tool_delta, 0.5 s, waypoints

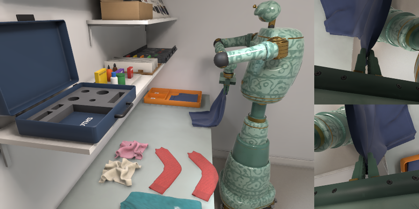R 533 529 1627, -4 100 -4, -96 -3 27, 7. L 497 527 1502, -1 100 6, 96 2 -27, 7. Base. Camera 1606, 0 38 92, 100 0 0

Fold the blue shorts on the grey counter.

R514499495500500503497 L486499494500500504499
